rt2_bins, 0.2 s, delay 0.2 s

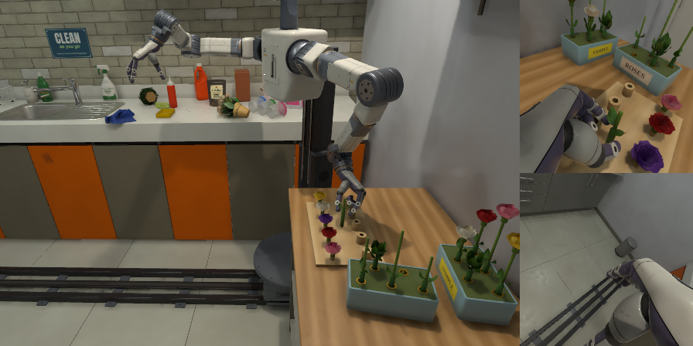R 617 -96 440, 0 0 -100, 100 0 0, 96, tips 15 -12 123, 21 106 124, 4 106 125, -13 107 122, -28 104 102. L 116 552 74, 62 34 -70, 49 -87 0, 14, tips 15 -27 125, 15 -68 126, 6 -44 74, -10 -40 66, -22 -39 60. Camera 708 1282 670, -33 -83 -45, -92 38 -2

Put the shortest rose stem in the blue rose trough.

0 128 128 128 128 128 128 0 128 128 128 128 128 128 128 128 128 128 128 128 128 128 128 128 128 128 128 128 128 233 128 123 128 128 133 128 128 128 128 128 128 128 128 128 128
